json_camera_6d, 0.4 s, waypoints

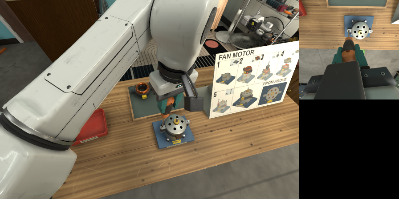R 52 15 371, 0 58 82, 90 -35 24, 31. Base. Head -12 56. Camera 578, 0 -56 -83
{"arm": {"position": [0.052, 0.015, 0.371], "rotation": [-0.426, -0.737, 0.525, 0.905, -0.349, 0.244], "gripper": 0.031}, "base": [0.000, 0.000, 0.000], "head": [-0.204, 0.973]}

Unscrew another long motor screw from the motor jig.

{"arm": {"position": [0.053, 0.014, 0.374], "rotation": [-0.984, -0.135, 0.113, 0.175, -0.812, 0.557], "gripper": 0.000}, "base": [0.000, 0.000, 0.001], "head": [-0.203, 0.973]}
